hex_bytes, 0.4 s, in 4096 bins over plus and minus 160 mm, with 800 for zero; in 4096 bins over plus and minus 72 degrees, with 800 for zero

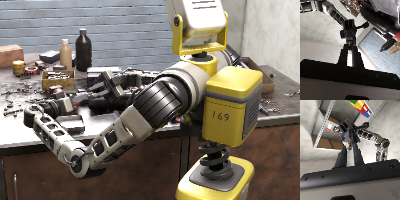R -191 604 1495, -61 0 -79, 54 73 -42, 17. L -224 604 1451, 61 0 79, -73 38 56, 12. Camera 1619, 1 39 92, 100 -3 0

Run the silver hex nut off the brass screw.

8017F57F97FA7FBC26FFC7FF8008007FE808C19FFD
